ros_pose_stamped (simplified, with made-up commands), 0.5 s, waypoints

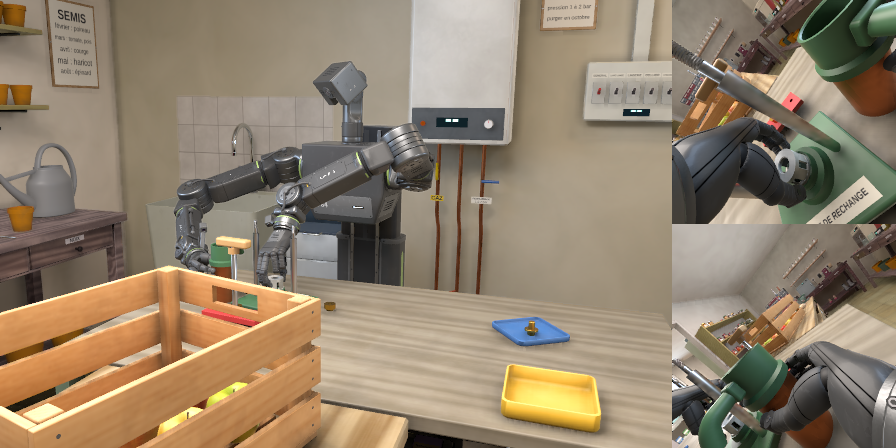R 575 -113 917, 4 100 -7, 100 -4 0, 55, tips 12 5 105, 17 73 106, 3 73 105, -10 73 103, -23 69 92. L 567 35 905, 4 15 -99, -100 9 -2, 45, tips 12 -9 105, 20 -67 105, 5 -67 105, -8 -34 56, -18 -33 50. Base. Camera 1690 732 1302, -88 -42 -20, -43 90 1
right_pose: {position: {x: 0.5746, y: -0.1131, z: 0.9169}, orientation: {x: -0.527, y: -0.506, z: -0.492, w: 0.473}}
right_gripper: {position: 0.0554}
right_thumb: {thumb_x: 0.0122, thumb_y: 0.0054, thumb_z: 0.1046}
right_index: {index_x: 0.0173, index_y: 0.0735, index_z: 0.1057}
right_middle: {middle_x: 0.0030, middle_y: 0.0732, middle_z: 0.1053}
right_ring: {ring_x: -0.0105, ring_y: 0.0727, ring_z: 0.1026}
right_little: {little_x: -0.0230, little_y: 0.0686, little_z: 0.0918}
left_pose: {position: {x: 0.5668, y: 0.0354, z: 0.9053}, orientation: {x: -0.673, y: 0.735, z: 0.043, w: 0.063}}
left_gripper: {position: 0.0454}
left_thumb: {thumb_x: 0.0125, thumb_y: -0.0090, thumb_z: 0.1045}
left_index: {index_x: 0.0202, index_y: -0.0670, index_z: 0.1051}
left_middle: {middle_x: 0.0051, middle_y: -0.0671, middle_z: 0.1052}
left_ring: {ring_x: -0.0082, ring_y: -0.0338, ring_z: 0.0556}
left_little: {little_x: -0.0180, little_y: -0.0333, little_z: 0.0496}
base: {forward: 0.0000, left: 0.0000, turn_left: 0.000}

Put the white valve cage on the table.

right_pose: {position: {x: 0.5745, y: -0.1132, z: 0.9167}, orientation: {x: -0.528, y: -0.506, z: -0.491, w: 0.474}}
right_gripper: {position: 0.0783}
right_thumb: {thumb_x: 0.0129, thumb_y: -0.0045, thumb_z: 0.1041}
right_index: {index_x: 0.0174, index_y: 0.0849, index_z: 0.1048}
right_middle: {middle_x: 0.0029, middle_y: 0.0854, middle_z: 0.1045}
right_ring: {ring_x: -0.0105, ring_y: 0.0851, ring_z: 0.1019}
right_little: {little_x: -0.0232, little_y: 0.0829, little_z: 0.0884}
left_pose: {position: {x: 0.5671, y: 0.0351, z: 0.9036}, orientation: {x: -0.673, y: 0.736, z: 0.043, w: 0.064}}
left_gripper: {position: 0.0302}
left_thumb: {thumb_x: 0.0125, thumb_y: -0.0158, thumb_z: 0.1044}
left_index: {index_x: 0.0202, index_y: -0.0596, index_z: 0.1051}
left_middle: {middle_x: 0.0051, middle_y: -0.0576, middle_z: 0.1052}
left_ring: {ring_x: -0.0082, ring_y: -0.0342, ring_z: 0.0559}
left_little: {little_x: -0.0179, little_y: -0.0333, little_z: 0.0495}
base: {forward: 0.0001, left: 0.0000, turn_left: 0.000}
